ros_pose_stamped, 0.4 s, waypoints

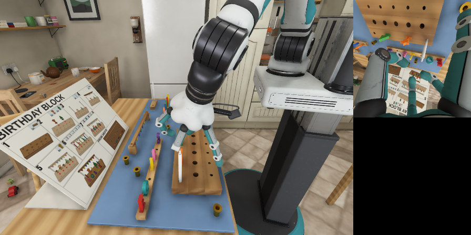R 404 477 199, 32 -20 -93, 61 79 4, 36, tips 0 -26 133, 112 -36 129, 15 21 133, -15 21 132, -107 -35 134. Base. Camera 311 825 473, 25 -83 -51, -96 -27 -2
pose: {position: {x: 0.4044, y: 0.4771, z: 0.1994}, orientation: {x: 0.322, y: 0.927, z: -0.045, w: 0.188}}
gripper: {position: 0.0357}
thumb: {thumb_x: 0.0000, thumb_y: -0.0261, thumb_z: 0.1329}
index: {index_x: 0.1123, index_y: -0.0362, index_z: 0.1291}
middle: {middle_x: 0.0153, middle_y: 0.0211, middle_z: 0.1325}
ring: {ring_x: -0.0149, ring_y: 0.0207, ring_z: 0.1325}
little: {little_x: -0.1068, little_y: -0.0351, little_z: 0.1345}
base: {forward: 0.0000, left: 0.0000, turn_left: 0.000}

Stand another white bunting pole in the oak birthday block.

pose: {position: {x: 0.4058, y: 0.4704, z: 0.2089}, orientation: {x: 0.428, y: 0.895, z: -0.017, w: 0.127}}
gripper: {position: 0.0356}
thumb: {thumb_x: 0.0000, thumb_y: -0.0260, thumb_z: 0.1329}
index: {index_x: 0.1119, index_y: -0.0368, index_z: 0.1295}
middle: {middle_x: 0.0150, middle_y: 0.0205, middle_z: 0.1327}
ring: {ring_x: -0.0149, ring_y: 0.0206, ring_z: 0.1324}
little: {little_x: -0.1106, little_y: -0.0364, little_z: 0.1308}
